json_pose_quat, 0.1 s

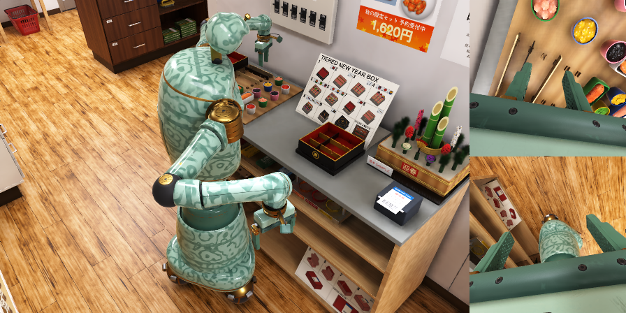R 165 -548 159, 1 0 -100, -94 -34 -1, 110. L 393 614 135, 0 -2 -100, -65 -76 1, 47. Base. Camera -39 -1273 1112, 10 76 -65, 99 -16 -4
{"right": {"position": [0.165, -0.548, 0.159], "rotation": [0.004, -0.818, 0.575, -0.004], "gripper": 0.110}, "left": {"position": [0.393, 0.614, 0.135], "rotation": [0.009, 0.938, -0.347, 0.002], "gripper": 0.047}, "base": [0.000, 0.000, 0.000]}

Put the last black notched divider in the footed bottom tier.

{"left": {"position": [0.382, 0.667, 0.135], "rotation": [0.002, 0.918, -0.397, 0.000], "gripper": 0.049}}
